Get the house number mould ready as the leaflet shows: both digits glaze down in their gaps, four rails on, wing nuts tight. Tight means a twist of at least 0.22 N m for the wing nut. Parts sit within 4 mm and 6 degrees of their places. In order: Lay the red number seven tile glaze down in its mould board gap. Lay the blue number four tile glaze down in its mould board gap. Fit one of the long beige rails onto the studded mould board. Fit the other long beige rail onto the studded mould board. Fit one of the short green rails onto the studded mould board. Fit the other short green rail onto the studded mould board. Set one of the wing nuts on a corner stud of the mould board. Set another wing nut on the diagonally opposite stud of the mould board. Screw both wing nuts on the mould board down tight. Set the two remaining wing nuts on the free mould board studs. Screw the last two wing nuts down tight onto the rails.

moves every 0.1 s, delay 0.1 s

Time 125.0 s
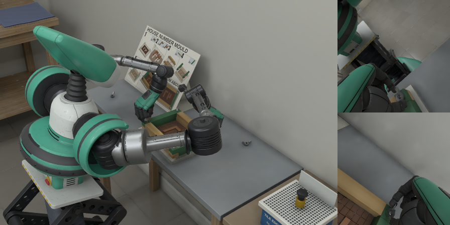C533 R537754604492599493574511566011t506526624i516560625m506543573r490540565l479540558e525692505 L473753624508599506582490556010t520472625i515438625m507457571r490459564l478460558e416703666

R501477501500483500500e498492492 L500478499500482500500l501500500
R499483500e498492496 L500485499t498501500i500498500m500500503r500500503l500501503
R499495499500498500500t502500500i500502500m500500501r500500501l500499501 Lr500500502l500500502
R500500500 Lr500500502l500500502
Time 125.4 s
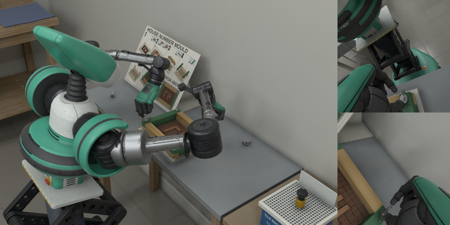C533 R537748604494599492558510580009t514529625i515563626m507543573r490540565l479540558e524690503 L473747624507599508568490573009t516470624i516436625m507456572r490459565l479461559e414701667

L500501500r500500501
Rl500500501
hold
hold
